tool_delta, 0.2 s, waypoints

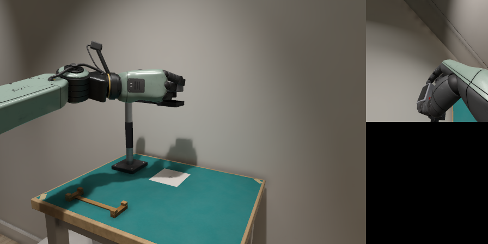R -38 45 715, 44 12 89, 90 -6 -43, 33, tips 19 21 148, 19 92 149, 8 54 76, -13 52 67. Camera 347, 1 22 98, 100 -3 0

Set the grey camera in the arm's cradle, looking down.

R486498502498505506485t502526495i503476495m500500500r500500500
